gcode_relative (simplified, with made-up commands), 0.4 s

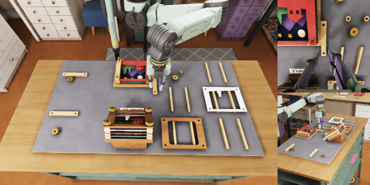R 615 -11 925, 0 0 -100, 24 97 0, 28. Base. Camera 997 -160 1508, -52 10 -85, 22 98 -2

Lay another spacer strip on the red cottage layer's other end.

G91 G1 X0.0 Y0.4 Z-3.4
